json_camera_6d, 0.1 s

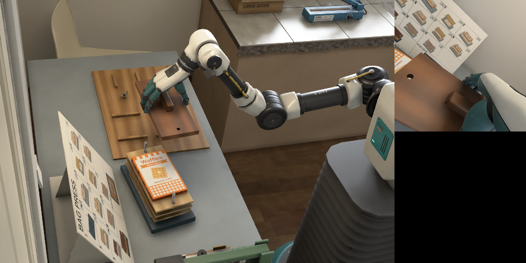R -94 -77 1608, -11 73 67, -93 17 -34, 96, tips 15 -16 121, 21 111 121, 4 111 123, -12 111 120, -28 104 102. Base. Camera 1251, 12 -74 -67
{"arm": {"position": [-0.094, -0.077, 1.608], "rotation": [0.361, 0.660, -0.659, -0.926, 0.171, -0.336], "gripper": 0.096, "thumb": [0.015, -0.016, 0.121], "index": [0.021, 0.111, 0.121], "middle": [0.004, 0.111, 0.123], "ring": [-0.012, 0.111, 0.120], "little": [-0.028, 0.104, 0.102]}, "base": [0.000, 0.000, 0.000]}

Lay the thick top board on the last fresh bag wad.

{"arm": {"position": [-0.096, -0.038, 1.570], "rotation": [0.377, 0.657, -0.653, -0.919, 0.178, -0.352], "gripper": 0.096, "thumb": [0.013, -0.007, 0.123], "index": [0.021, 0.101, 0.125], "middle": [0.005, 0.107, 0.124], "ring": [-0.012, 0.106, 0.121], "little": [-0.028, 0.104, 0.102]}, "base": [0.000, 0.000, 0.000]}
